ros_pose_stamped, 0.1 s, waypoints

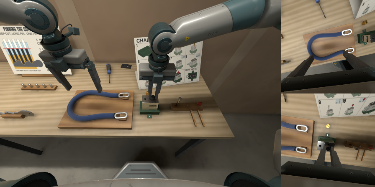R 447 -59 124, 0 0 -100, -1 -100 0, 19. L 440 243 183, 0 0 -100, -9 -100 0, 128. Base. Head 0 50. Camera 132 1 517, 64 0 -77, 0 -100 0
right_pose: {position: {x: 0.4465, y: -0.0587, z: 0.1245}, orientation: {x: -1.000, y: 0.004, z: 0.000, w: 0.002}}
right_gripper: {position: 0.0185}
left_pose: {position: {x: 0.4403, y: 0.2431, z: 0.1833}, orientation: {x: 0.999, y: -0.047, z: -0.001, w: 0.002}}
left_gripper: {position: 0.1280}
base: {forward: 0.0000, left: 0.0000, turn_left: 0.000}
head: {pan: 0.000, tilt: 0.873}

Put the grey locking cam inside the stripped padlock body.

right_pose: {position: {x: 0.4463, y: -0.0591, z: 0.1122}, orientation: {x: -1.000, y: 0.007, z: -0.001, w: 0.002}}
right_gripper: {position: 0.0000}
left_pose: {position: {x: 0.4403, y: 0.2424, z: 0.1834}, orientation: {x: 0.999, y: -0.047, z: -0.001, w: 0.002}}
base: {forward: 0.0000, left: 0.0003, turn_left: 0.000}
head: {pan: 0.004, tilt: 0.872}
